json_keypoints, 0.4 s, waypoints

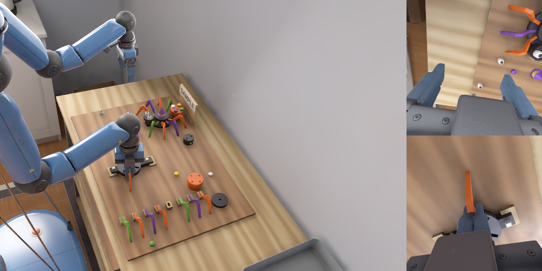R 429 -112 40, 1 -1 -100, -96 28 -1, 6. L 564 302 166, 0 0 -100, 0 -100 0, 94. Camera 117 -1018 1119, 40 62 -67, 88 -45 12
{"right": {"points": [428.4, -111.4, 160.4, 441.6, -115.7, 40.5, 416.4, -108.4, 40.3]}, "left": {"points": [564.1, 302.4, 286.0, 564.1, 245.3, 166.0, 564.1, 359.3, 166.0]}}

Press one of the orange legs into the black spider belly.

{"right": {"points": [429.6, -112.1, 157.4, 449.0, -117.6, 37.3, 409.4, -106.1, 37.5]}, "left": {"points": [564.8, 302.4, 285.6, 565.2, 245.4, 165.7, 564.2, 359.4, 165.6]}}
